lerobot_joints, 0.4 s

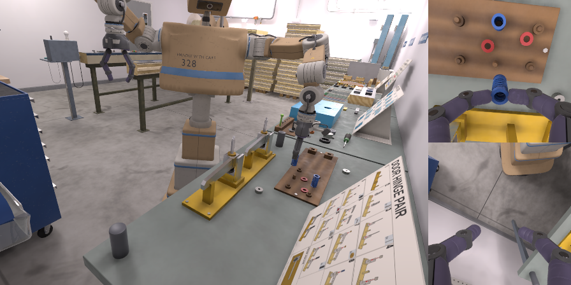R joints 142 36 -124 111 -75 37 74, 357 -290 1147, 0 0 -100, 12 99 0, 50, tips 0 -33 146, 0 33 147. L joints 100 38 -122 72 -66 15 -81, 458 388 925, 0 0 -100, 90 -44 0, 16, tips 0 17 129, 0 -16 130. Torso joints 563. Base. Camera 1216 63 1311, -91 2 -42, -2 100 8
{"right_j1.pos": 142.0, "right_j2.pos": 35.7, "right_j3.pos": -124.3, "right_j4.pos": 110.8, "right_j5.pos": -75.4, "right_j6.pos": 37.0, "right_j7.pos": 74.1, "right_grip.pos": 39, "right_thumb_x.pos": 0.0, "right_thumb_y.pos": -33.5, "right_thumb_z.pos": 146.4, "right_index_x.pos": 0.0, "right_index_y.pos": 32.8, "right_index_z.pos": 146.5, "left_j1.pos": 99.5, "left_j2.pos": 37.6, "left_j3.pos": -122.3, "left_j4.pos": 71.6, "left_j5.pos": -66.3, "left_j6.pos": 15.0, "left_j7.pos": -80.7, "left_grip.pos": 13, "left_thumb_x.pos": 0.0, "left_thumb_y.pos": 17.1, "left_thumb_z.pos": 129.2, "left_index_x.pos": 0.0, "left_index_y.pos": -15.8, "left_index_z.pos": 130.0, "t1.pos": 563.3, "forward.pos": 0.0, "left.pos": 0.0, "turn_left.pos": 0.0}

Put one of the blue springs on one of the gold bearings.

{"right_j1.pos": 142.1, "right_j2.pos": 35.7, "right_j3.pos": -124.3, "right_j4.pos": 110.8, "right_j5.pos": -75.4, "right_j6.pos": 37.0, "right_j7.pos": 74.1, "right_grip.pos": 39, "right_thumb_x.pos": 0.0, "right_thumb_y.pos": -34.1, "right_thumb_z.pos": 145.6, "right_index_x.pos": 0.0, "right_index_y.pos": 32.6, "right_index_z.pos": 146.7, "left_j1.pos": 105.3, "left_j2.pos": 27.3, "left_j3.pos": -119.4, "left_j4.pos": 74.1, "left_j5.pos": -71.9, "left_j6.pos": 18.8, "left_j7.pos": -82.9, "left_grip.pos": 1, "left_thumb_x.pos": 0.0, "left_thumb_y.pos": 12.6, "left_thumb_z.pos": 126.9, "left_index_x.pos": 0.0, "left_index_y.pos": -9.3, "left_index_z.pos": 127.2, "t1.pos": 563.3, "forward.pos": -0.1, "left.pos": 0.0, "turn_left.pos": 0.0}
